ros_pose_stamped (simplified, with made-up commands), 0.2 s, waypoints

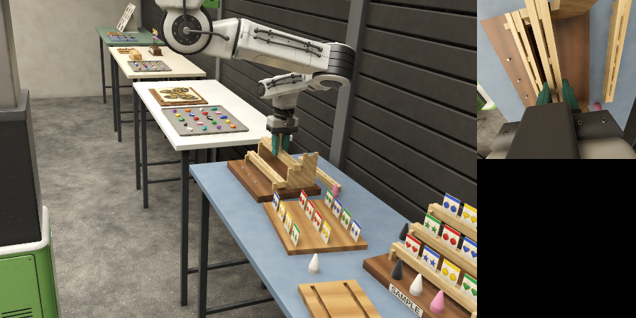R 726 251 106, 0 1 -100, 100 -1 0, 24. Base. Camera 50 -1043 671, 35 86 -38, 93 -36 5
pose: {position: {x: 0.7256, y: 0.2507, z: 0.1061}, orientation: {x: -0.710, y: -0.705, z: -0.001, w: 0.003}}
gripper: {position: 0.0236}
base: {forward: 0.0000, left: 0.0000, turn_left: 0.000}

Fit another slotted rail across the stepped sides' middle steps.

pose: {position: {x: 0.7259, y: 0.2507, z: 0.1021}, orientation: {x: -0.710, y: -0.704, z: -0.001, w: 0.003}}
gripper: {position: 0.0004}
base: {forward: 0.0001, left: 0.0000, turn_left: 0.000}
